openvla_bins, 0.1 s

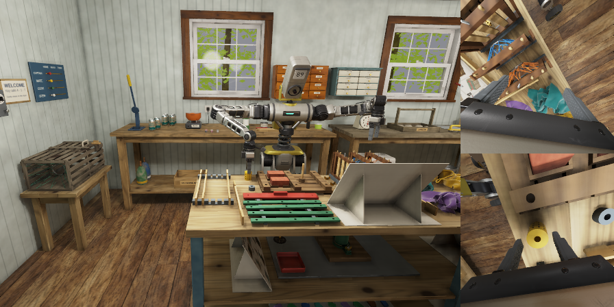R 110 98 1515, -2 96 28, 4 28 -96, 60. L 845 -99 1477, -1 96 28, 69 -20 69, 110. Base. Camera 1403, 1 -96 -28

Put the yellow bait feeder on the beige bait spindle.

128 134 130 128 128 128 138 128 128 128 128 128 128 255 128 128 128
